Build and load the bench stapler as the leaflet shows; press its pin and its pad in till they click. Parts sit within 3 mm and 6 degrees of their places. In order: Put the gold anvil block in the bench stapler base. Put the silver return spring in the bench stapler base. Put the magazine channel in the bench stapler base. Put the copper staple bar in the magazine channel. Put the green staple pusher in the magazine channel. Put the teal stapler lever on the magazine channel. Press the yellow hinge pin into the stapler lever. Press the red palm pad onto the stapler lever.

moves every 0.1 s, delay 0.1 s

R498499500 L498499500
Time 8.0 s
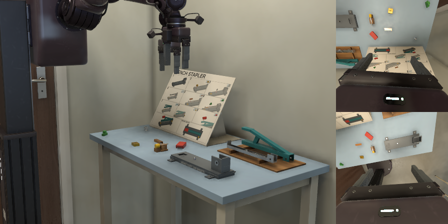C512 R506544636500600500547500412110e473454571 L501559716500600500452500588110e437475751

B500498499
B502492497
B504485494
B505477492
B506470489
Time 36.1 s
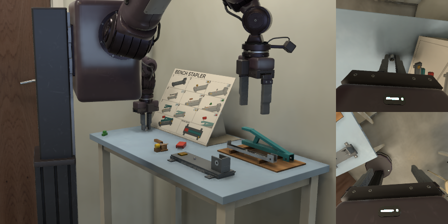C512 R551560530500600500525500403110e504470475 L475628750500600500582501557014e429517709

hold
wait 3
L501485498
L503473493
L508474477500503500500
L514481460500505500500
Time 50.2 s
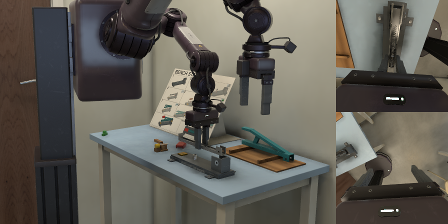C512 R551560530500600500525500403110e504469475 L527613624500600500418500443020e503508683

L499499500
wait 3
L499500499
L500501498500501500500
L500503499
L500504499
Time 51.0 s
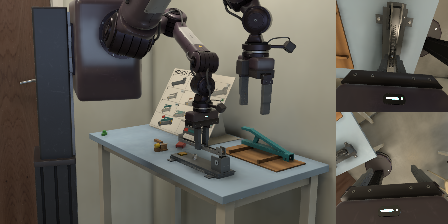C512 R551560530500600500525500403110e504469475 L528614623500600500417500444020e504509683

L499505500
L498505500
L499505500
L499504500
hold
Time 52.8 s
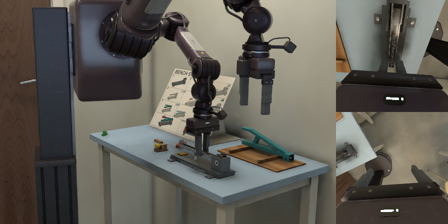C512 R551560530500600500525500403110e504469475 L528619623499600500417500444020e505512682

L499503500
L499502501
L499502501
hold
L499500500
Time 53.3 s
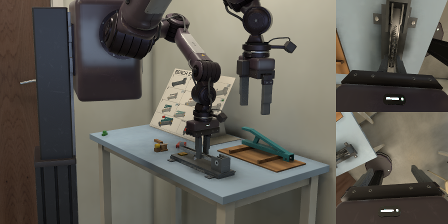C512 R551560530500600500525500403110e504469475 L528621623500600500417500443020e505513681

hold
hold
L499501500500500500510
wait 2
L499500501
hold
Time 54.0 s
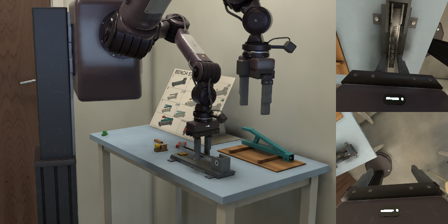C512 R552560530500600500525500403110e504469475 L528622623499600501418500443030e505513681

hold
hold
L499487500
L498475503
L492471515
L484475529500501500507
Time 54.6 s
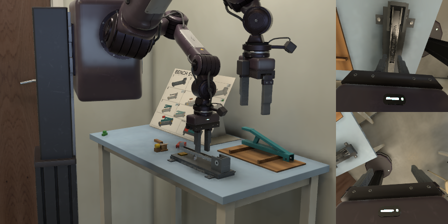C512 R552560530500600500525500403110e504469475 L526612627500600501417500444030e502508685

L478486539
L475497545e460494532
L475501547500501500500e456496530
L476501546e450505529
L476501546500501500500e445512526
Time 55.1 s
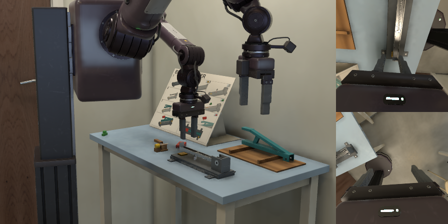C512 R551560530500600500525500403110e504470475 L514610652500600500416500445037e477506703

L474501547e443512520
L475501547500501500500e443510514
L475501547e442514509
L476501547501501500500e444514504
L475501547
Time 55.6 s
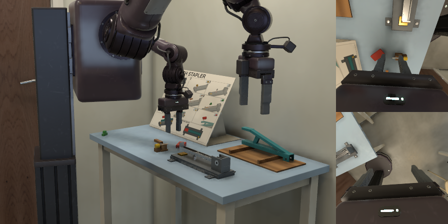C512 R551560530500600500525500403110e504470475 L500611679500600500415500447037e443513711

L476501546500501500500
L476503544500501500500
L479512539
L484521530
L490524516
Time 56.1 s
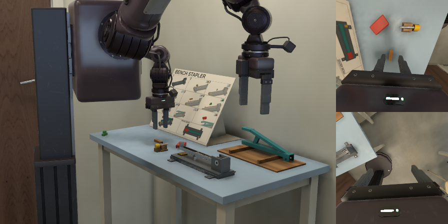C512 R551560530500600500525500403110e504470475 L490616699500600500415500448037e423518708

L497520505
L500511500501501500500
hold
L499499498
hold
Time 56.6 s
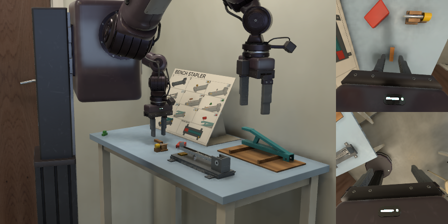C512 R551560530500600500525500403110e504470475 L490622700500600500414500448037e425517708

hold
hold
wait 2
L500499499
L501499498
hold
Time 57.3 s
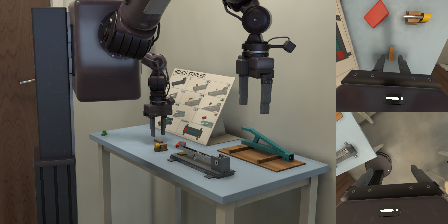C512 R551560530500600500525500403110e504470475 L490622700500600500414500448037e426517708

hold
hold
L499506500
L499513501
L499513500
L500510500
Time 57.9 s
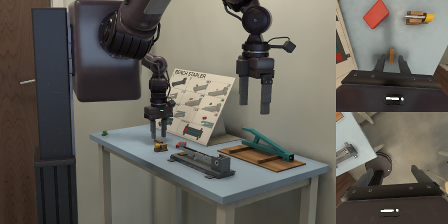C512 R551560530500600500525500403110e504470475 L490626700500600500414500448037e428517709

hold
L499501499
L499499499
L499499499500500500463
hold
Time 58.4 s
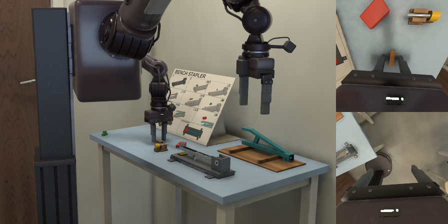C512 R551560530500600500525500403110e504470475 L490628700500600500414500448037e429517709

hold
hold
hold
hold
hold
hold
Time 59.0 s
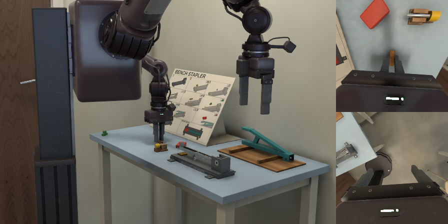C512 R551560530500600500525500403110e504470475 L490628700500600500414500448012e429517709

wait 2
L500486498
L502473494
L507471479500499500500
L515475463
L520481455500499500500
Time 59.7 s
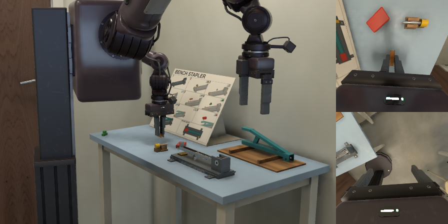C512 R551560530500600500525500403110e504470475 L493618694500600500415500447012e430516709

L521486452
L521488451499499500500
L520488450
L520487451500498500500
L521487451
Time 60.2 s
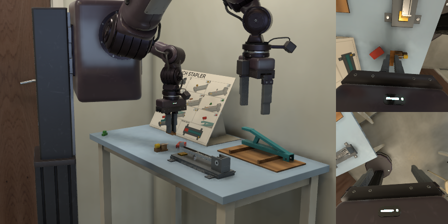C512 R551560530500600500525500403110e504470475 L505610667500600500416500446012e455513710

L521487451500499500500
L520490453499499500500
L517502461499499500500
L511515471500499500500
L505519485
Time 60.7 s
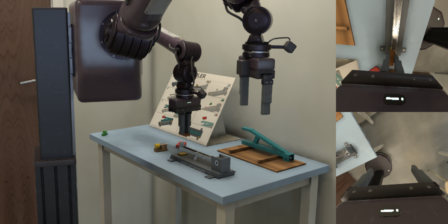C512 R551560530500600500525500403110e504470475 L515608643499600500417500444012e482514701

L501516496
L499510500
L499505501
hold
L499500500
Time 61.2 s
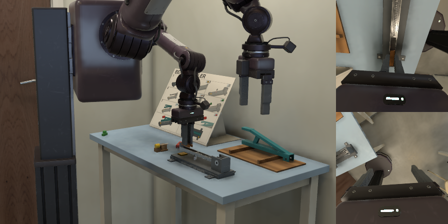C512 R551560530500600500525500403110e504470475 L516614641500600500417500444012e484517700

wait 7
L499500501
hold
hold
hold
hold
hold
hold
L498500501
L498501501
L498502501
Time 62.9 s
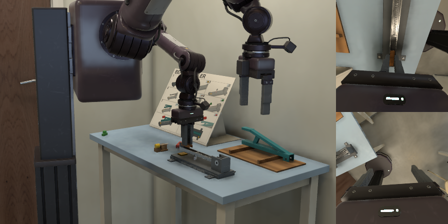C512 R551560530500600500525500403110e504470475 L516615641500600500417500444012e484517700

hold
hold
L499500500
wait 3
L499500500
L499501500
L499502500
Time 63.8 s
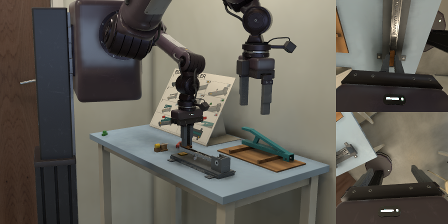C512 R551560530500600500525500403110e504470475 L516616641500600500417500444012e484517700

L499503500
L499503500
L499502500
L499502500
hold
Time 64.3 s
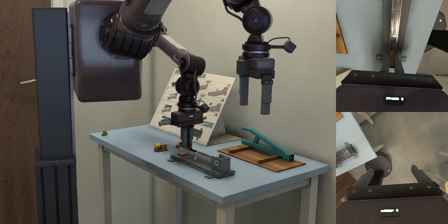C512 R551560530500600500525500403110e504470475 L516617641500600500417500444012e484518700

hold
hold
L499500500500500500511
hold
hold
L499499500
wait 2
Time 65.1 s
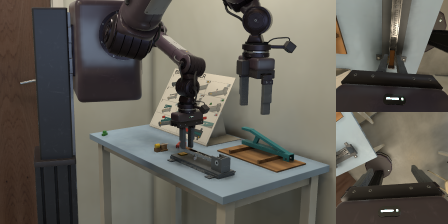C512 R551560530500600500525500403110e504470475 L516618641500600500417500444023e484518700

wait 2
L498488502e498491502
L494477506500497500500
L482479517500488500500
L470486528500480500511
L465493535500476499500
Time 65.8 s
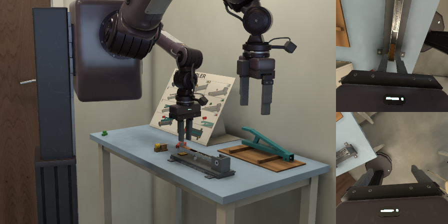C512 R552560530500600500525500403110e504470475 L511610646500600500425500434023e472514706

L463498538500474500500
L463500537500474500500
L463500536500474500500
L463499536500474501500
L464499537500474501500
